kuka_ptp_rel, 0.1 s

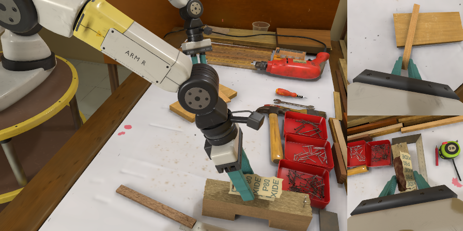R joints 1 58 4 65 -17 31 4, 867 -134 101, 46 5 -89, 11 -99 0, 55. L joints 52 51 19 86 5 38 -92, 620 448 25, 29 -31 -91, -73 -68 0, 20. Camera 856 -621 622, -26 77 -59, 95 31 0

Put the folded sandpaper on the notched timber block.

R: PTP_REL {A1 0.03, A2 0.55, A3 -0.07, A4 -0.22, A5 -0.02, A6 -0.35, A7 0.00}
R: GRIP(54.7)
L: GRIP(0.0)
